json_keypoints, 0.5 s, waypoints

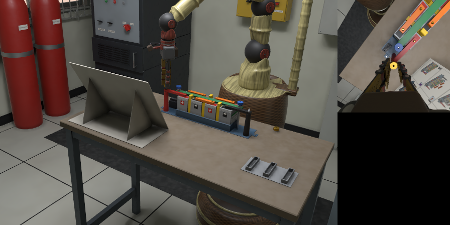R 433 -316 150, -1 -1 -100, 78 62 -1, 22. Base. Camera 1799 413 713, -80 -42 -42, -47 88 2
{"arm": {"points": [433.6, -314.6, 269.7, 416.2, -328.5, 149.9, 448.9, -302.5, 149.4]}, "base": [0.0, 0.0, 0.000]}

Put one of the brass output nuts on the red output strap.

{"arm": {"points": [432.7, -315.0, 262.0, 420.7, -325.0, 142.0, 444.2, -306.3, 141.9]}, "base": [0.0, 0.1, 0.000]}
